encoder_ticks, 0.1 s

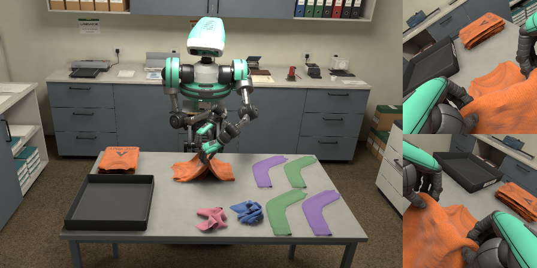R joints 16 -8 -46 108 -44 -115 95, 417 -9 120, 29 10 -95, 43 -90 3, 2, tips 17 43 121, 20 61 125, 4 60 125, -12 65 120, -28 57 109. L joints 59 6 -37 54 71 -86 -56, 552 -3 121, -13 -4 -99, -7 100 -3, 3, tips 18 -42 122, 22 -61 126, 4 -59 125, -13 -54 122, -28 -56 109. Torso joints 318. Base. Camera 2074 -109 1012, -90 4 -44, 3 100 3
2229,1955,1526,3279,1552,740,3126,2,17,43,121,20,61,125,4,60,125,-12,65,120,-28,57,109,2722,2121,1622,2661,2857,1074,1407,3,18,-42,122,22,-61,126,4,-59,125,-13,-54,122,-28,-56,109,318,0,0,2048

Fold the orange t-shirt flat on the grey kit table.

2242,1938,1549,3311,1547,740,3062,0,18,64,111,20,43,118,4,51,121,-12,64,120,-27,56,109,2748,2123,1631,2668,2857,1060,1444,0,18,-64,111,20,-41,118,4,-52,122,-13,-54,122,-28,-56,109,318,0,0,2048
